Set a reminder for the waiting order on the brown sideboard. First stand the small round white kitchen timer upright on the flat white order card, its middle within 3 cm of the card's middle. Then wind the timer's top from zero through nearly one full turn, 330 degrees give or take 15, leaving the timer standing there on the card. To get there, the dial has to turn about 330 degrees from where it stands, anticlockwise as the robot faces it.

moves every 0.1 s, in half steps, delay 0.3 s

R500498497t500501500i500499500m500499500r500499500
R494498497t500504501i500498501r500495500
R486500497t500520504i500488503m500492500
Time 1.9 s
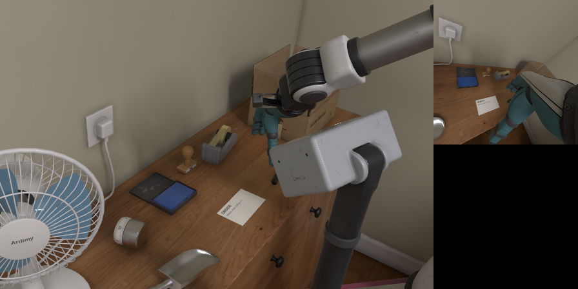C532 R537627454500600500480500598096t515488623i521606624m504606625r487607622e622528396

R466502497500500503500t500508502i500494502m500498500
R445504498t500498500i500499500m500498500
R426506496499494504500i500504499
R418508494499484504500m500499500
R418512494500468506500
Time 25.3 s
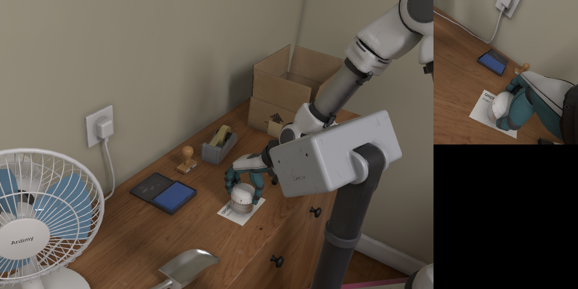C532 R533683481500600500423500564054t513513624i522581625m504582625r488576622e598547448

hold
hold
R500500497t502522497i499488499m500493499
R503502497t500501500i500500501m500499500
Rt500498500i500502500m500502500r500502500
R503500497t500496500i500504500m500504500r500505500
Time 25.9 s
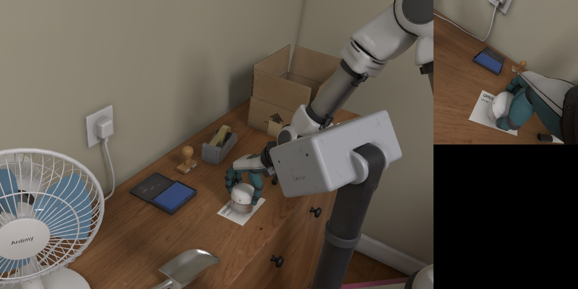C532 R533682481500600500424500565054t513513624i522581625m504582625r488576622e597547446

R500490497t500489500i500509500m500510500r500514500
R500472497t501479499i499522498m500523499r500522501
R496444496t502479498i499517499m500519500r500525500
R492420494t501487498i499508499
R483408489t501496499i500503500m500502500
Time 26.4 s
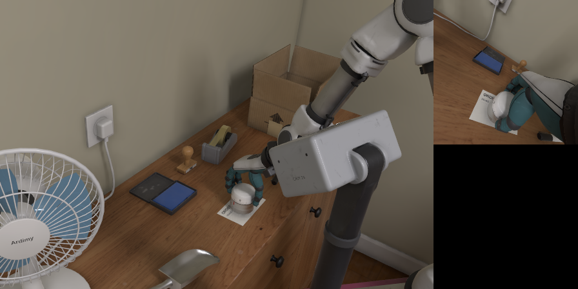C532 R533681480501600500425501566081t513500624i522595625m504596626r488591623e597546445

R475406483i500502500
R469418480
R469438480
R478458486
R486476491
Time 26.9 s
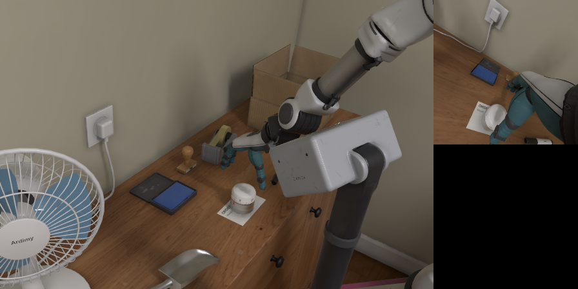C532 R528660478500600500425500566096t515487623i521606624m504607625r488607622e600536423

hold
hold
hold
hold
hold
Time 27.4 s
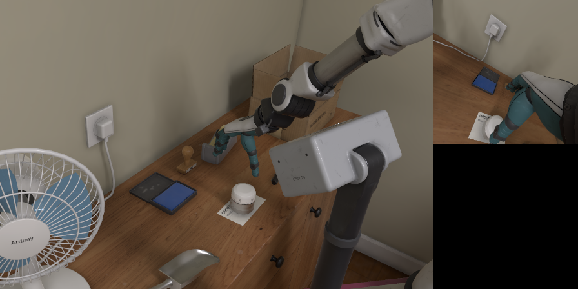C532 R525654476500600500425500566096t515487623i521605624m504607625r488607622e597534415

R499498496
hold
hold
hold
hold
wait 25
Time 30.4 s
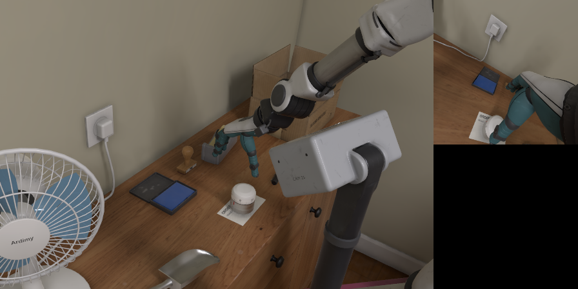C532 R525654476501600500425500566096t515487623i521605624m504607625r488607622e597534415

hold
hold
hold
hold
hold
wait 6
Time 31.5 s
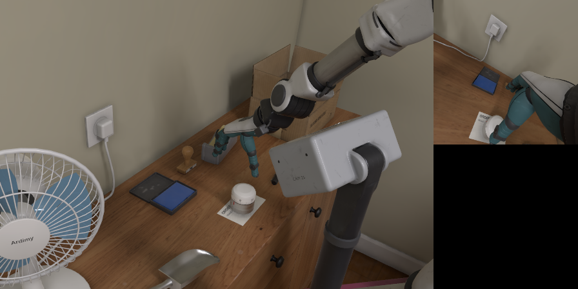C532 R525654476501600500425500566096t515487623i521605624m504607625r488607622e597534415

hold
hold
hold
hold
hold
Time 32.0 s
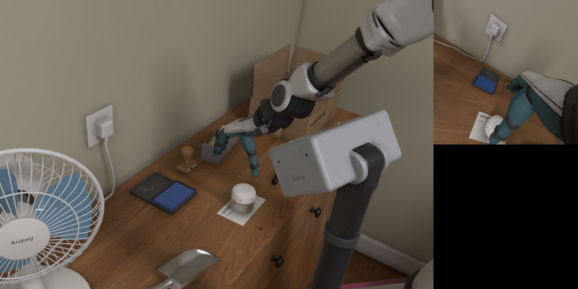C532 R525654476501600500425500566096t515487623i521605624m504607625r488607622e597534415

hold
hold
hold
hold
hold
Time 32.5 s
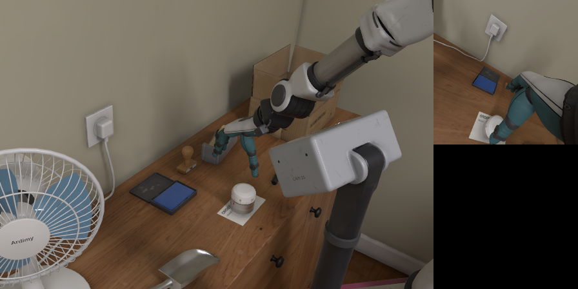C532 R525654476501600500425500566096t515487623i521605624m504607625r488607622e597534415

done
